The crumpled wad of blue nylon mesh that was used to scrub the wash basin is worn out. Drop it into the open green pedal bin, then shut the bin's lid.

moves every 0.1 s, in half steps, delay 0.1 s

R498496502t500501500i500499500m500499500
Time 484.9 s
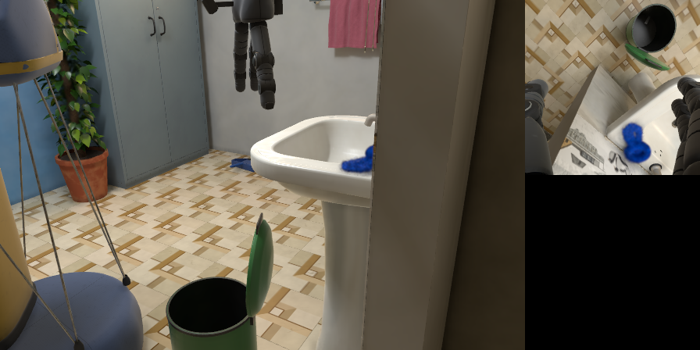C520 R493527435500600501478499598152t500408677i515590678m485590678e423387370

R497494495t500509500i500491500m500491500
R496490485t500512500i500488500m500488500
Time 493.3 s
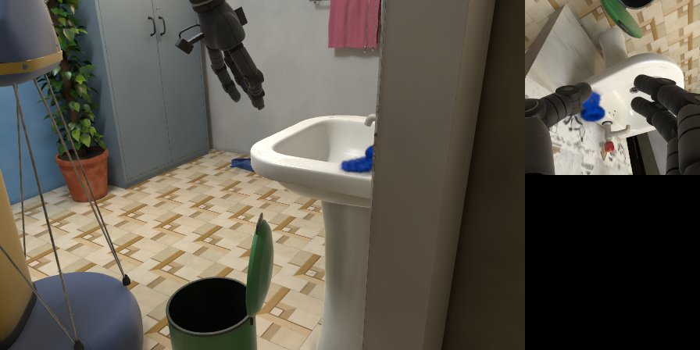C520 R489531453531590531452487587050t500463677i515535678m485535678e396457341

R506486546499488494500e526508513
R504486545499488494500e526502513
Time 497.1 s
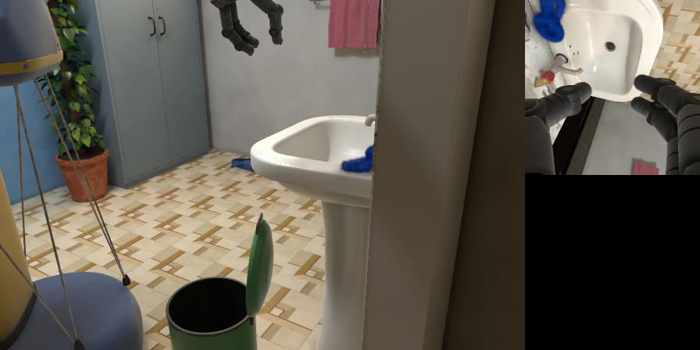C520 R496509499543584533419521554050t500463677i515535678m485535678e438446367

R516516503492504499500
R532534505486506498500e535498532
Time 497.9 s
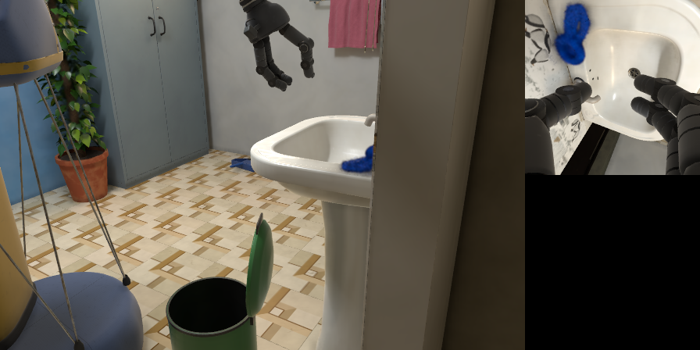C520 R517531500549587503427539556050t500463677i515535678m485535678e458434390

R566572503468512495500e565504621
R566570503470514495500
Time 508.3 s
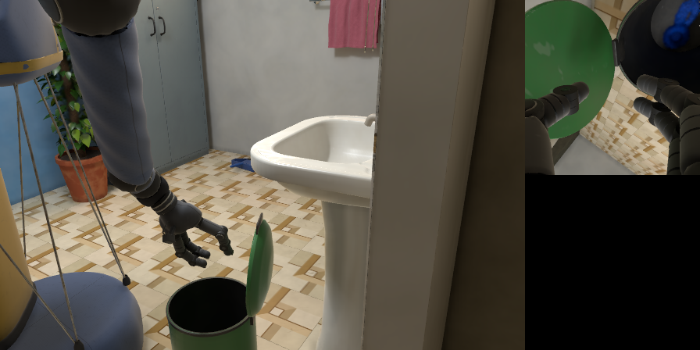C520 R462634475553582519417546532057t500459677i515539678m485539678e445485383

R546422447525500494500e413444402
R562442456521500495500e406466411
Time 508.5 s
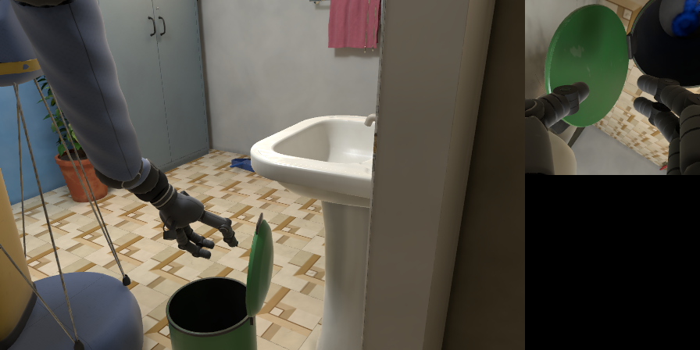C520 R466625469555579527418544537057t500460677i515539678m485539678e437476371

R577464466513500496500e420492436
R581484475e446508462
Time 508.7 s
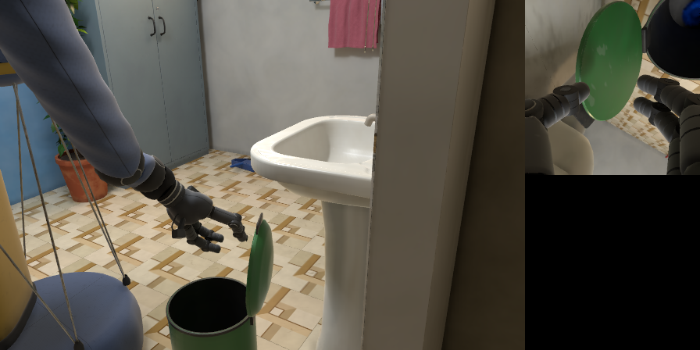C520 R474619465556576532419543540056t500460676i515539678m485539678e427472361

R572510492e475528490
R551534511e502542513
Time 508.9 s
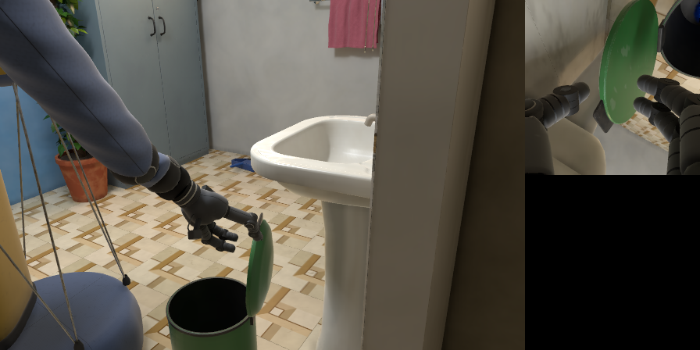C520 R483619463557576533419543541056t500460676i515539678m485539678e421473357

R516544523500500498500
R487544528501498496500
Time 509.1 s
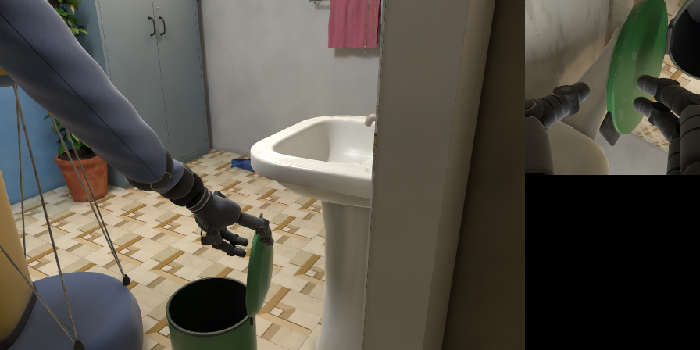C520 R488624465557576533419543541056t500460676i515539678m485539678e421477359

R451528526498492489500
R420508517492488485500
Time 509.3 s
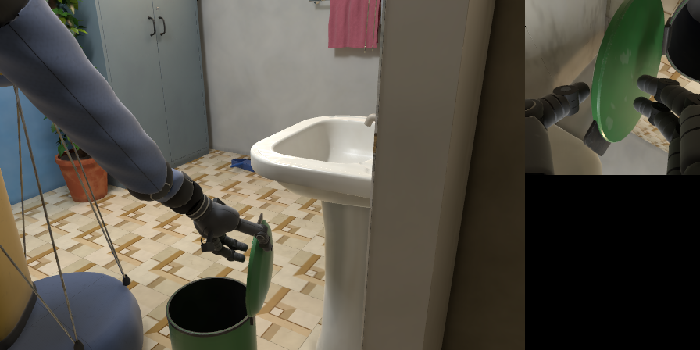C520 R485629468557575534419544539056t500460676i515539678m485539678e423482361

R402500518487488482500t500501500e485536504
R400506526479490480500e497554520
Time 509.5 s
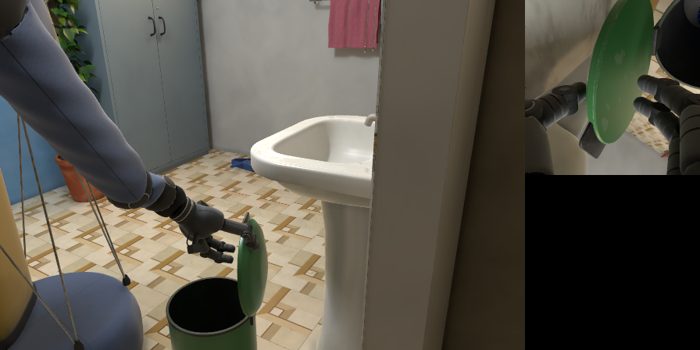C520 R476629469560572534421550534057t500459676i515539678m485539678e421485361

R413508532473494479500e504572535
R423508534469498481500
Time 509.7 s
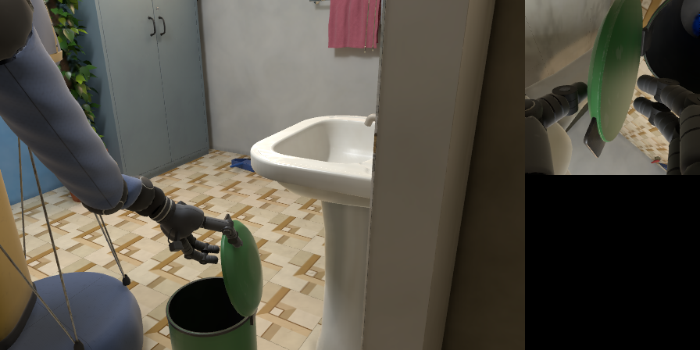C520 R466630472564571530423558526057t500459676i515539678m485539678e421491363

R434512531468504482500
R440520530472508485500i500499500
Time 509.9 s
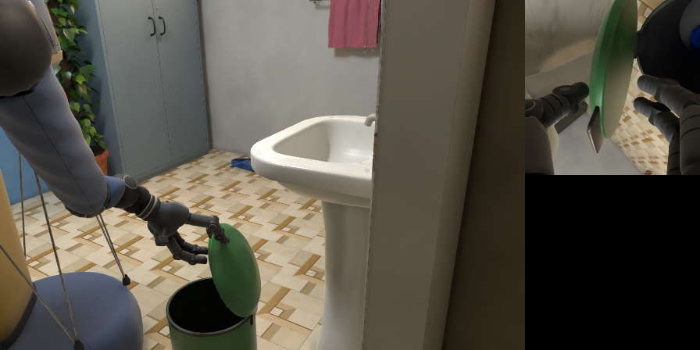C520 R458631476568569522427566518057t500460676i515539678m485539678e422500368

R447522527476508488500
R460518518485508491500
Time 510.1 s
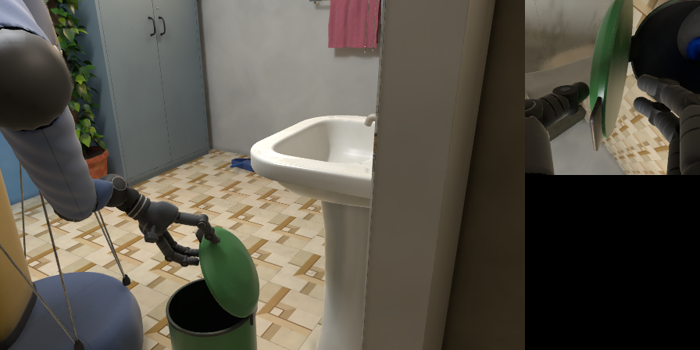C520 R452634479572568514430570513056t500460676i515539678m485539678e422511376

R474514512491506492500e494562548
R482512509493506493500
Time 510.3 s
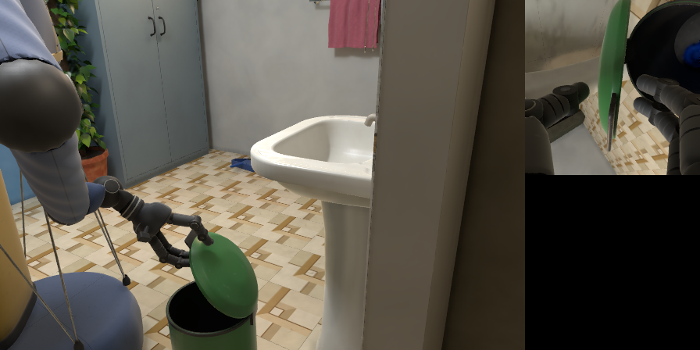C520 R449635480574567509432573512056t500460676i515539678m485539678e421521382

R482512511493506495500
R480512513492506497500e468550523
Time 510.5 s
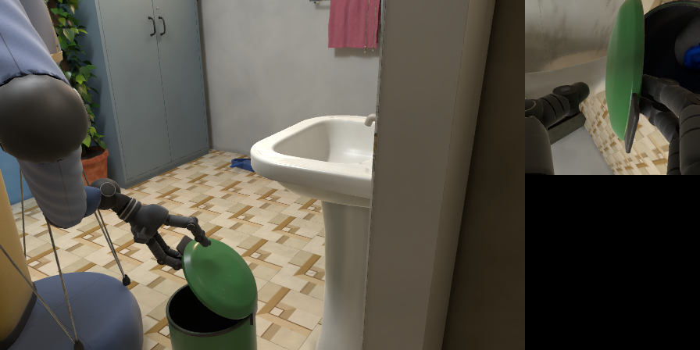C520 R447637481575566507434574511056t500460676i515539678m485539678e420526386

R482512513495504495500e439552504
R480512511495504495500e418554492
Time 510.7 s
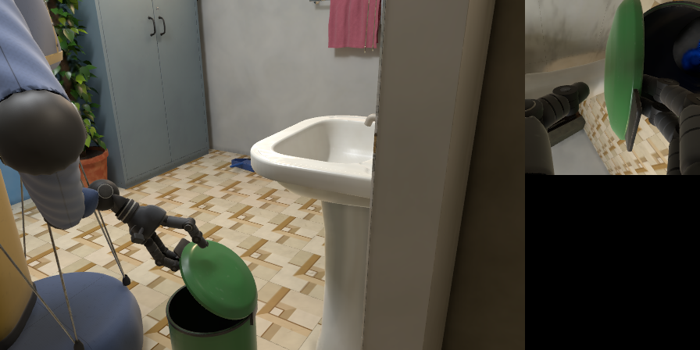C520 R445639483576565504435575511056t500460676i515539678m485539678e417531389

R480512509495504495500e408554491
R483510507495504495500e406552492
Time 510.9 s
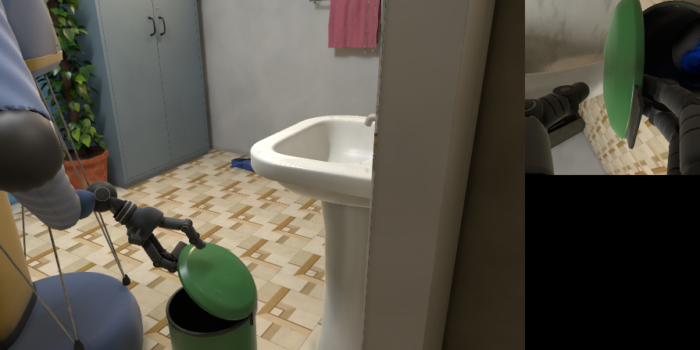C520 R443640484576564502436576510056t500460676i515539678m485539678e408537388

R480514509495504495500e403552498
R478518510495504495500e399552507
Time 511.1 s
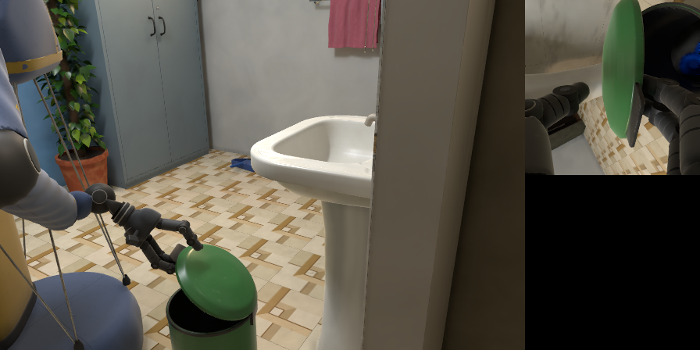C520 R441642484577563499437577510056t500460676i515539678m485539678e398543388

R478522512495506493500e400552515
R478522512495506493500e405548520
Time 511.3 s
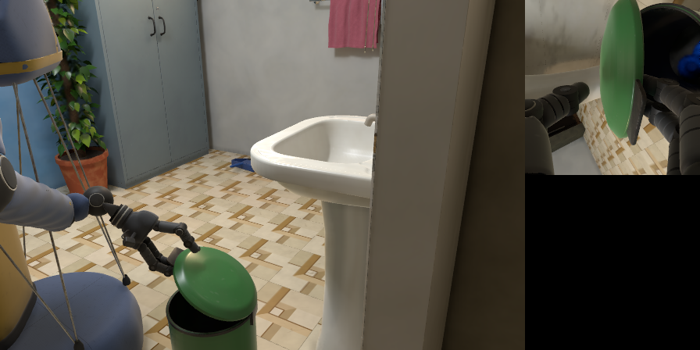C520 R439644485578562496438578509056t500460676i515539678m485539678e387549388

R476522512495506493500e410544525
R476520512495506493500e418540527
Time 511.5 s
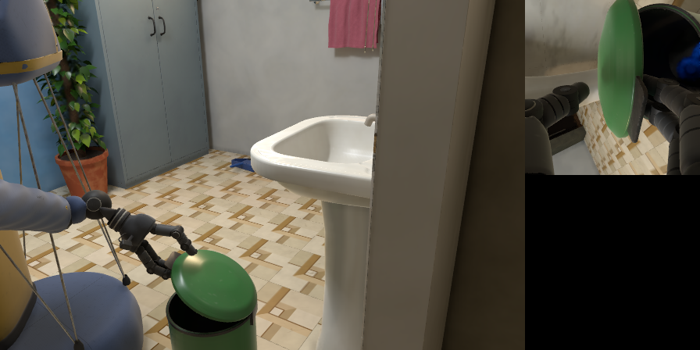C520 R437647486579561493440579509056t500460676i515539678m485539678e377555391

R469534513495504491500e407542535
R457556515496504489500e384548549
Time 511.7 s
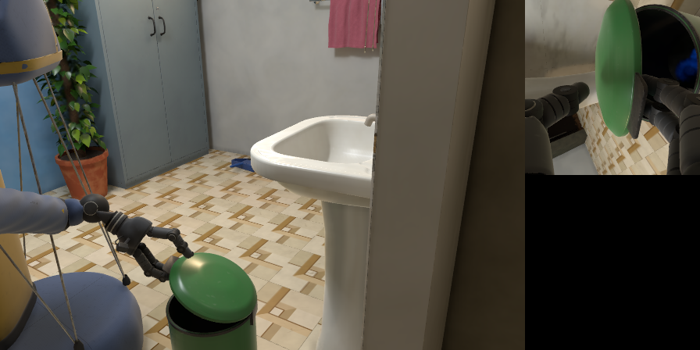C520 R434650487580559490442581509056t500460676i515539678m485539678e367559394

R449568516496504487500e377544556
R456566511498502487500e390532550
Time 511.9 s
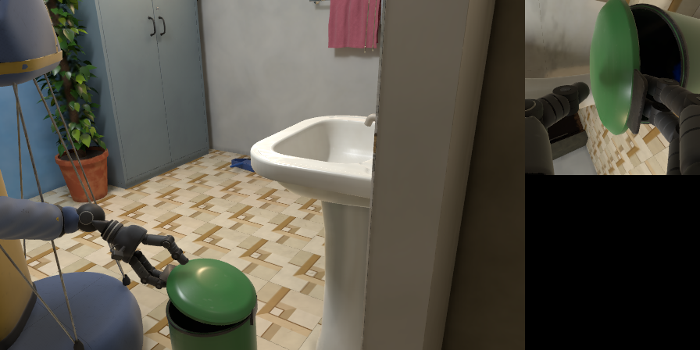C520 R429657489583555487446583509056t500460676i515539678m485539678e355565399

R468554507500500490500e414520540
R479542505499498494500e436514532
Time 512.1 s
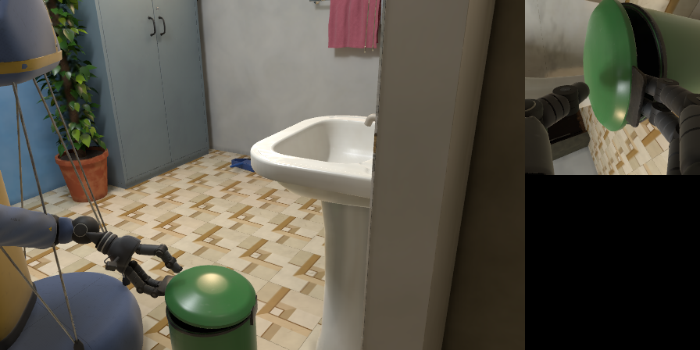C520 R425664489585551486450586508056t500460676i515539678m485539678e343568405

R487532504499498496500e451510524
R491520503e467506517
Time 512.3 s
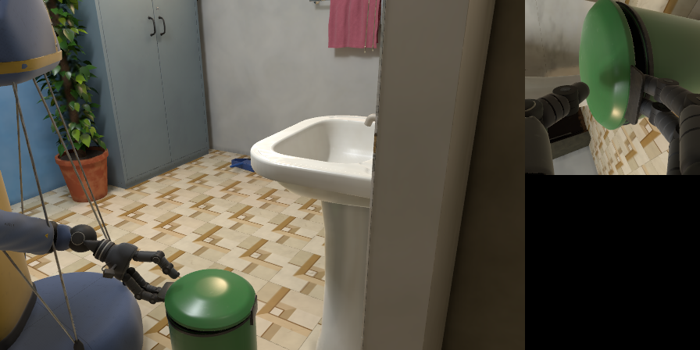C520 R424668490586549486452587508056t500460676i515539678m485539678e335570409

R496510501500500498500e476502510
R498506502e479500507
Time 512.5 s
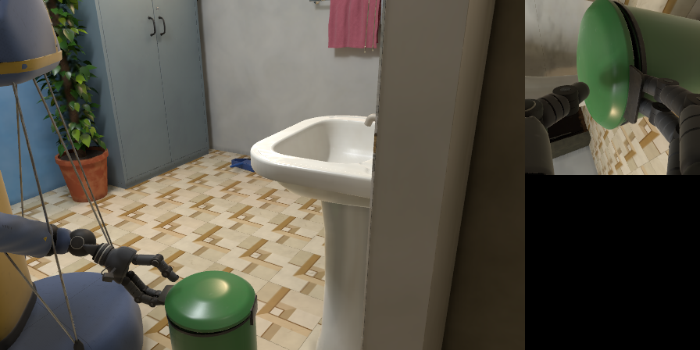C520 R423670490587548486452588507057t500460676i515539678m485539678e331571412

R500504502e481500505
R500502502e479500505
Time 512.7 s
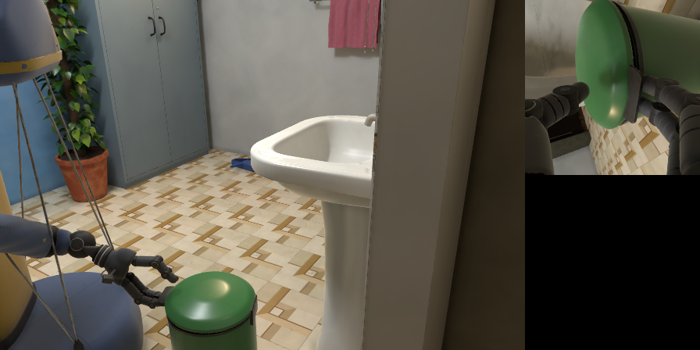C520 R423671490587548486453588507057t500460676i515539678m485539678e329571413

R498502502e483500505
R498502502500500498500
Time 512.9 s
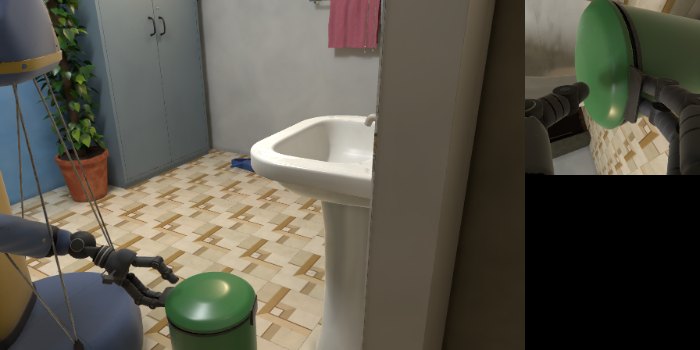C520 R423672490587548486453588507057t500460676i515539678m485539678e326571414

R500504502m500499499
R500504500
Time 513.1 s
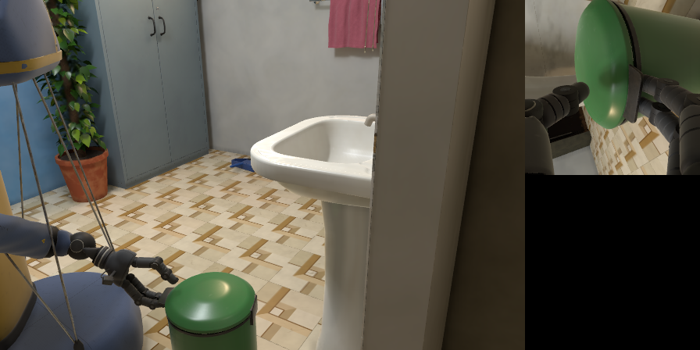C520 R423672490587547486453588508057t500460676i515539678m485539678e325571414

R500504500
R498504500
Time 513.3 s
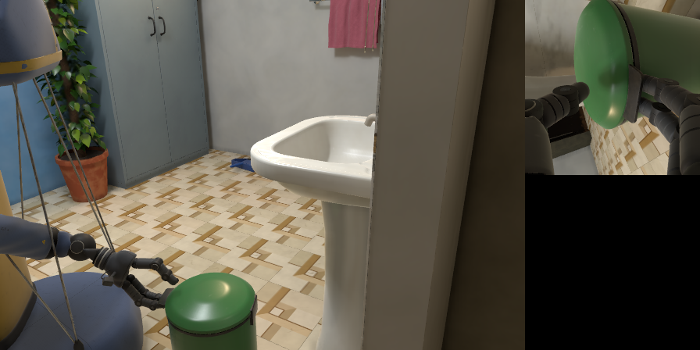C520 R423673490587547486454588508056t500460676i515539678m485539678e325572415

R494504501
R487504502
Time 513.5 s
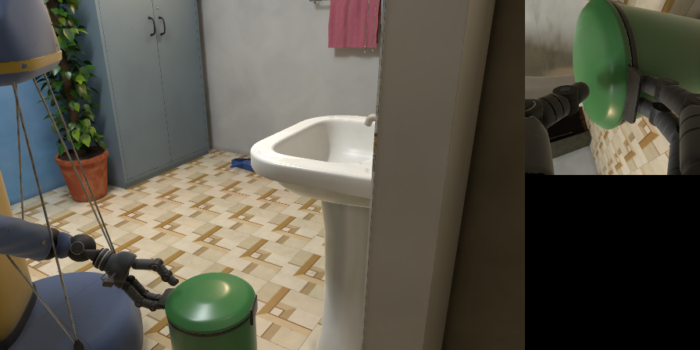C520 R423674490587547486454588508056t500460676i515539678m485538677e325572415

R471504505t500499500i500501500m500502500
R446502509e450496510
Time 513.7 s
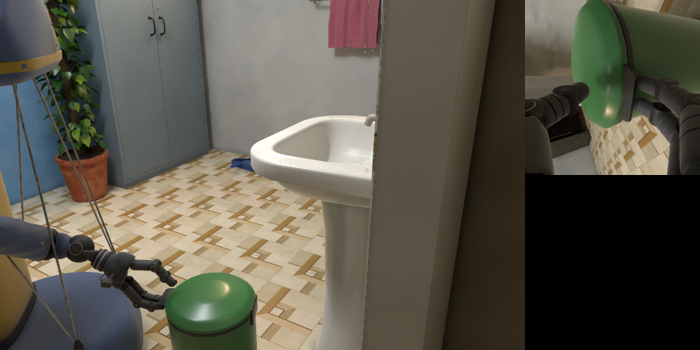C520 R421674490587547486453588508056t500460676i515539678m485538677e325572416

R429482512501500508500t500491500i500509500m500509501e428484494
R425448514503500521500t500488500i500512500m500512501
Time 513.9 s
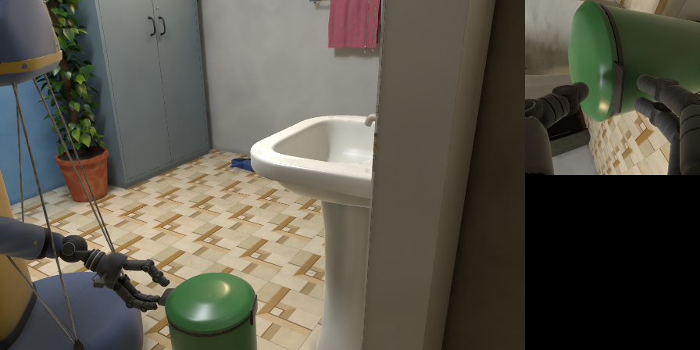C520 R414675491586548486452588508058t500459676i515539678m485540677e320572417

R433426511504500527500t500493500i500508500m500507500
R441424510505500529500t500489500i500511500m500511500
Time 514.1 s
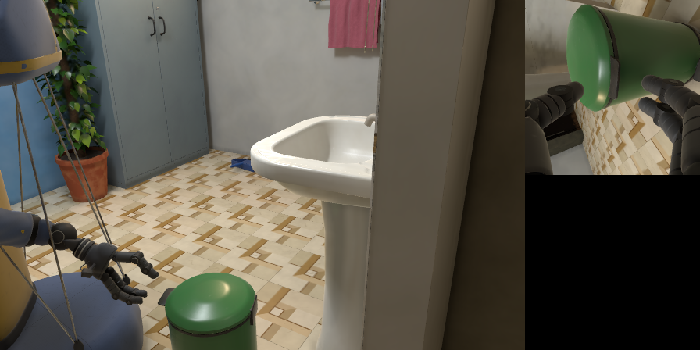C520 R406668493581557487444582509074t500451676i515547678m485547678e313568413

R456436509504500523500t500494500i500506500m500506500
R471456505502500514500t500487500i500513500m500513500
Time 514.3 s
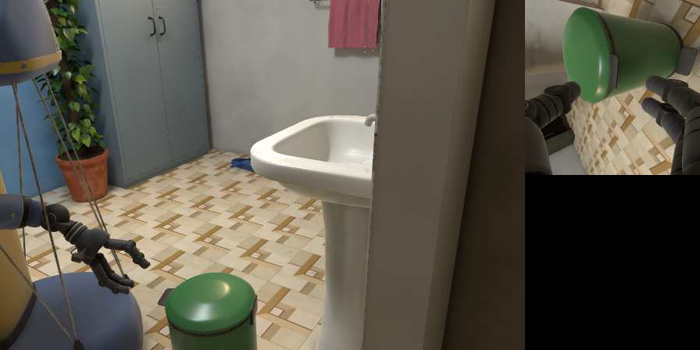C520 R399660493575565489435576511082t500447677i515552678m485552678e309564407

R487476504501500508500t500488500i500512500m500512500
hold
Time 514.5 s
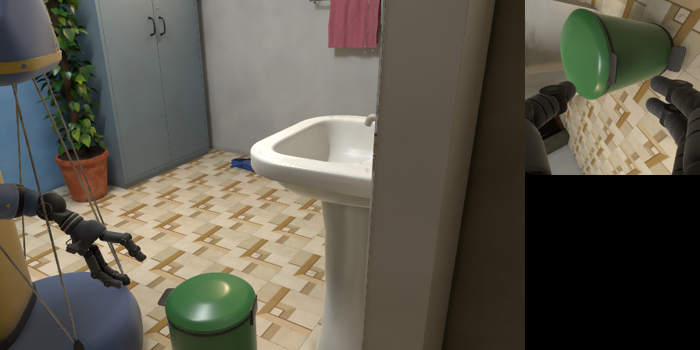C520 R397656494572569489432572511094t500441677i515558678m485558678e307562404

hold
R500500500
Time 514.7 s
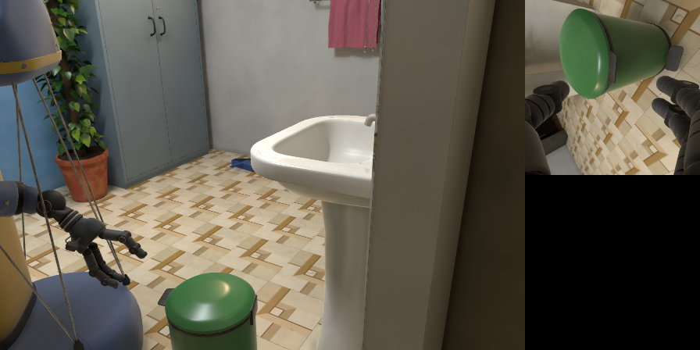C520 R396656494571570489431572511107t500434677i515564678m485564678e306562404

Ri500501500
hold
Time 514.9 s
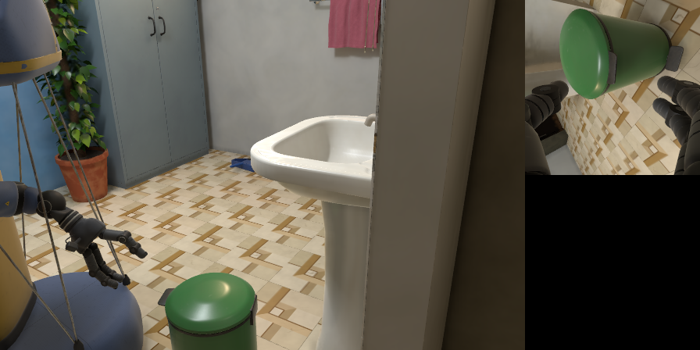C520 R396656494571570489431572511109t500434677i515565678m485565678e306562404

hold
R500500502
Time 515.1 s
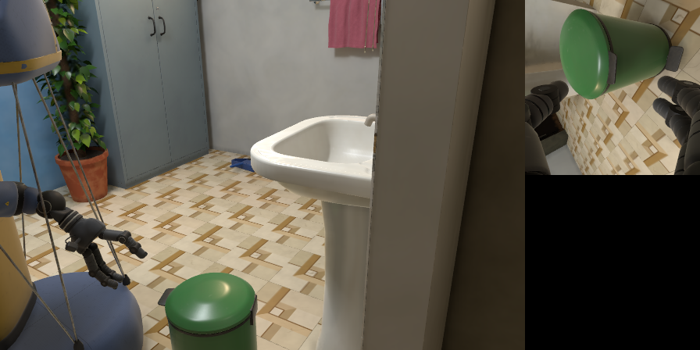C520 R396656494571570489431572511109t500434677i515565678m485565678e306562404

hold
hold
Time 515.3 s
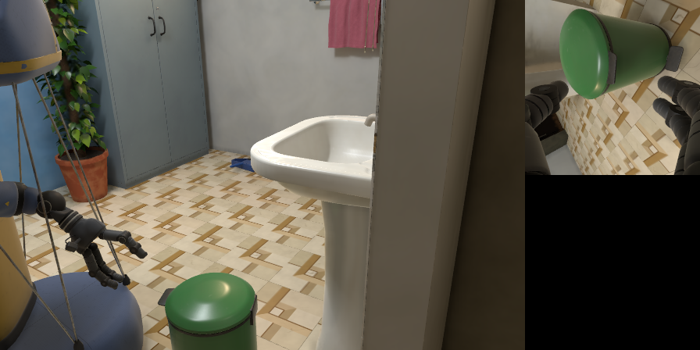C520 R396656494571569489431572511109t500433677i515565678m485565678e306562404

hold
hold
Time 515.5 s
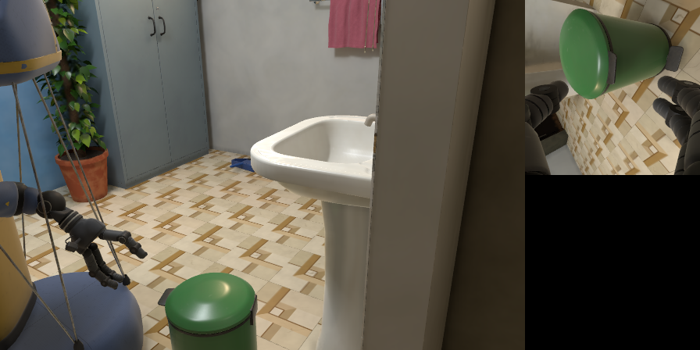C520 R396656494571569489431572511109t500433677i515565678m485565678e306562404

done
